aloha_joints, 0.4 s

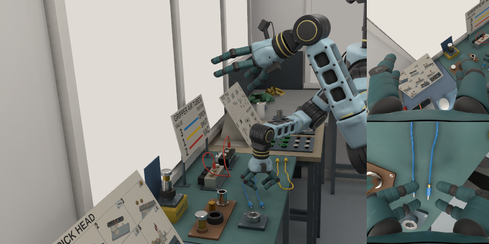R joints 36 0 -65 78 28 -94 -143, 411 48 55, 6 -3 -100, -90 -43 -4, 25, tips 19 -20 109, 19 20 109, -19 21 109, -19 -20 109. L joints -7 63 68 122 -87 92 -117, 394 440 559, 85 -21 -48, -43 -80 -41, 112, tips 19 66 131, 19 -66 131, -19 -66 131, -19 66 131. Torso joints 804. Base. Camera 147 1458 737, 35 -90 -27, -94 -34 -7
[-0.118, 1.105, 1.187, 2.130, -1.520, 1.611, -2.043, 1.00, 0.019, 0.066, 0.131, 0.019, -0.066, 0.131, -0.019, -0.066, 0.131, -0.019, 0.066, 0.131, 0.630, 0.000, -1.132, 1.354, 0.492, -1.639, -2.496, 0.22, 0.019, -0.020, 0.109, 0.019, 0.020, 0.109, -0.019, 0.021, 0.109, -0.019, -0.020, 0.109, 0.804, 0.000, 0.000, 0.000]

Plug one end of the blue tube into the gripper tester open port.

[-0.117, 1.105, 1.187, 2.130, -1.519, 1.611, -2.043, 1.00, 0.019, 0.066, 0.131, 0.019, -0.066, 0.131, -0.019, -0.066, 0.131, -0.019, 0.066, 0.131, 0.613, -0.044, -1.104, 1.279, 0.514, -1.608, -2.459, 0.22, 0.019, -0.020, 0.109, 0.019, 0.020, 0.110, -0.019, 0.021, 0.110, -0.019, -0.021, 0.109, 0.804, 0.000, 0.000, 0.000]
